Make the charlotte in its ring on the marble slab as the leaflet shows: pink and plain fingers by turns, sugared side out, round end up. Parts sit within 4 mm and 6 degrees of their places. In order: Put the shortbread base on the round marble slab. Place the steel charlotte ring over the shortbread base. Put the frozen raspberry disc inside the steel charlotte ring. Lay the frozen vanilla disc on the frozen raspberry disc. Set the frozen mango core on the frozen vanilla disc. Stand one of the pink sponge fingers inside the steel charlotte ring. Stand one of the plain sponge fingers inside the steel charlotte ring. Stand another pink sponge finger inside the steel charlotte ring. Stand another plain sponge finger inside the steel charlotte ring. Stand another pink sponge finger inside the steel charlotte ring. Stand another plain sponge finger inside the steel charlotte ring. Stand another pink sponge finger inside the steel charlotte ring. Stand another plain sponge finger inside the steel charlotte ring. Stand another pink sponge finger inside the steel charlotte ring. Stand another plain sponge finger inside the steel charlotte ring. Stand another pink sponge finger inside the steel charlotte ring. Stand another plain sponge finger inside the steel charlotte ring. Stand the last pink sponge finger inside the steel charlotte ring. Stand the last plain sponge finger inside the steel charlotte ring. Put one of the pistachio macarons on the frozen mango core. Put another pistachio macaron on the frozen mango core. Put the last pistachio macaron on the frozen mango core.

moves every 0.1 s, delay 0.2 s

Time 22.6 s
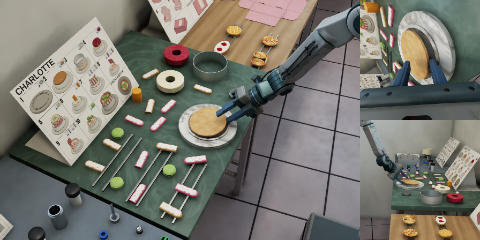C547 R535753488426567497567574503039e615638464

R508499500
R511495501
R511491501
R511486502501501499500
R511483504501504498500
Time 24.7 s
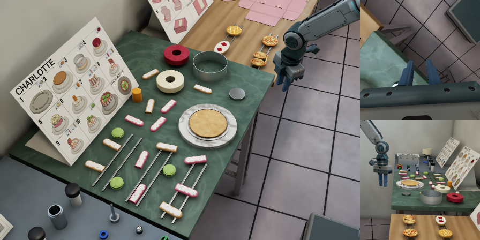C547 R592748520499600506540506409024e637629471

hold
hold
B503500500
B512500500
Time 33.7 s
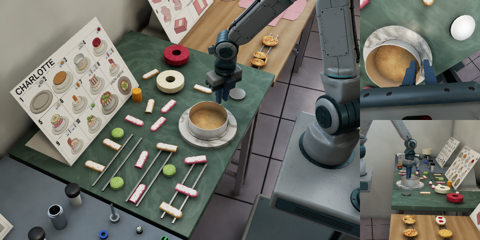C547 R534745502500600500589500547015e590619485

R469503561499520499540
R469503562499520499540
R470503562500518499521
R470504561500517499500
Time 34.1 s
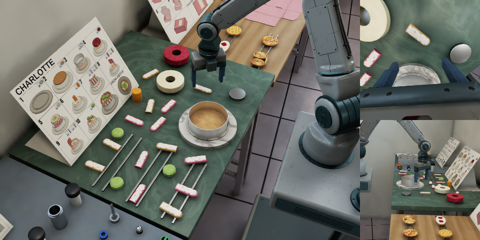C547 R523745526501600498598499521099e584628498

R470505560501515500500
R470505559501513500500
R471505557502511501500
R472505555502508501500
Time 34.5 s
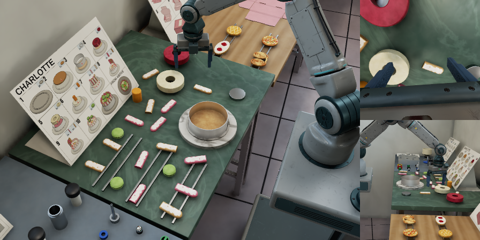C547 R512747551502600497600498498110e575642510

R475506549502506501500
R478506542502504501500
R484506531502503501500
R489505520
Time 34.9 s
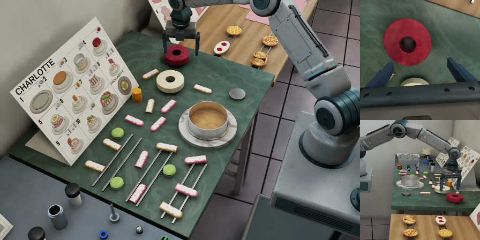C547 R501749572501600499599499487110e566660519

R495503510
hold
R500500500501500500500
hold
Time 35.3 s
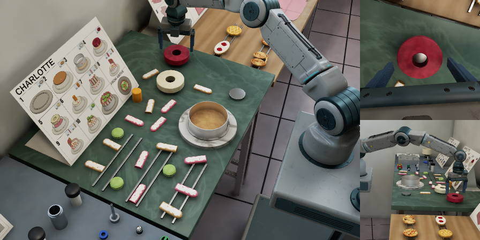C547 R498751580501600500599499485110e560671522

hold
R500506500
R500511500
R500514500
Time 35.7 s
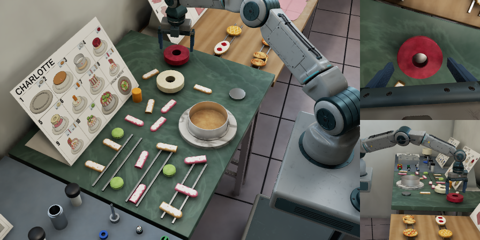C547 R498751580501600501599499485110e560671522

R499512500
R500509500
R500507500
R500504500
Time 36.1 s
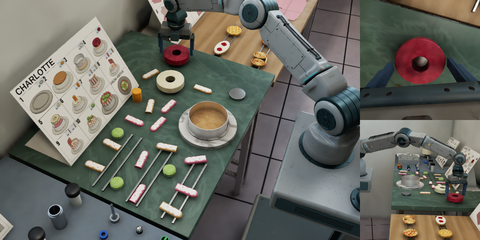C547 R498756580501600501599499485110e560673522

hold
hold
R500500500500500500491
hold
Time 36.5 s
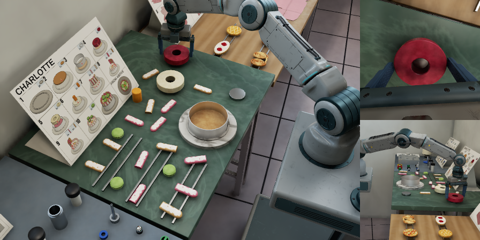C547 R497758580501600501599499485110e559674522

R500500500
hold
R500500499500500500497
hold
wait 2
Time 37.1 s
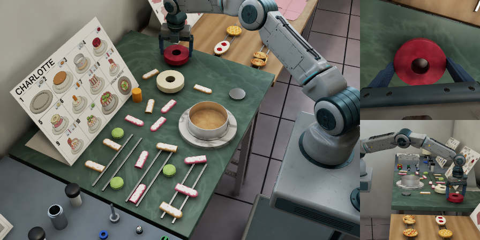C547 R497758580501600501599499485104e559674522

R501492500
R501485500
R502479495500499500500
R504480487
R507483475500498500500
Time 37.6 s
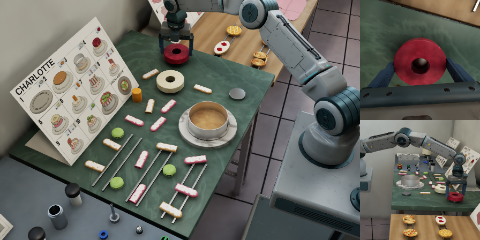C547 R498755579501600501599499485104e560673522

R511487463500498500500
R515490452500497500500
R517490445500497500500
R518490440499497500500
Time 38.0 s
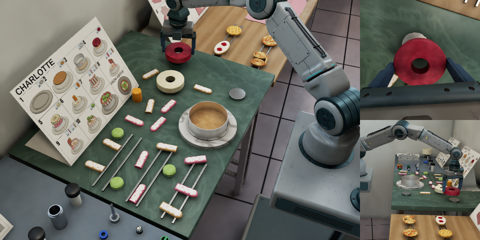C547 R500749570501600501599499487104e564660518

R519491438499496500500
R519492436499496500500
R520492435499496499500
R520492434500496499500
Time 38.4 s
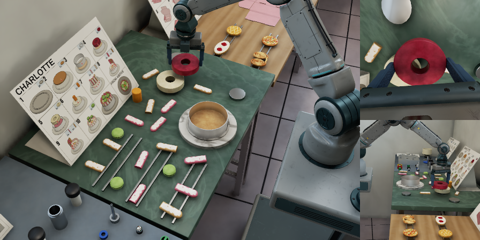C547 R507745547500600501600500492104e572641508

R520493434500496499500
R520494433499496500500
R520495434499496500500
R518497438500496500500
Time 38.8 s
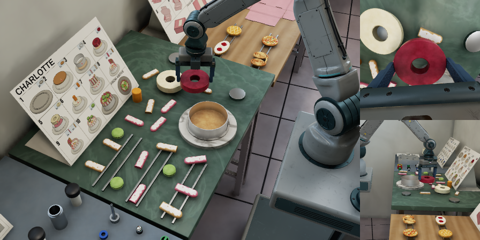C547 R514742520500600501600500497104e577628494

R516499445500497499500
R512503459499498499500
R509505473499498500500
R504504487
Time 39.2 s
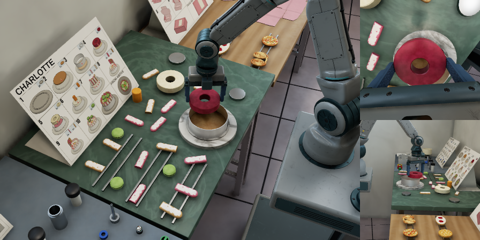C547 R521741495500600501600500502104e581620480

hold
hold
hold
R500506501
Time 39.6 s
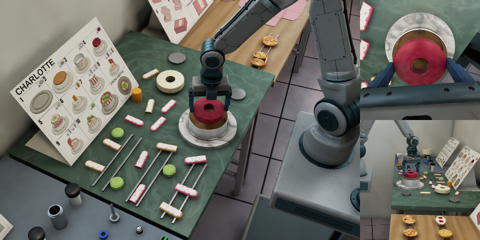C547 R523742487500600501600500504104e582619477

R500513500
R500518500
R500518500
R500517500
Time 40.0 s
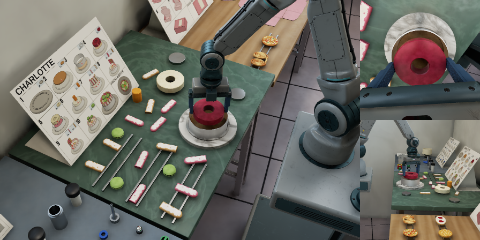C547 R523745488500600500600500504104e580620479

R500515500
R500511500
R500508500
hold
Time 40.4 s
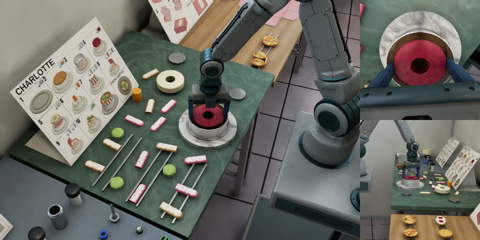C547 R523752488500600500600500504104e575623482

hold
R500499500
hold
R500500500500500500510
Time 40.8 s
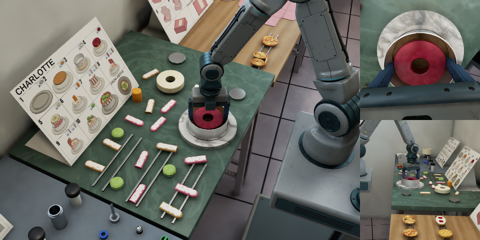C547 R523754488500600500600500504104e573624482

R500500500500500500503
hold
hold
hold
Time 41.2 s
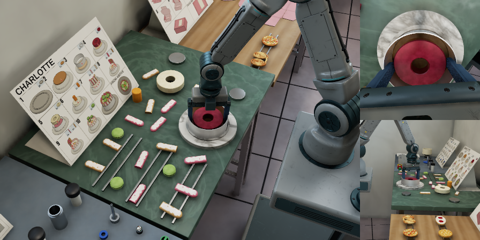C547 R523754488500600500600500504107e573624482

hold
R500493500
R500484500
R500475500
R499472502
R493479512500503500500
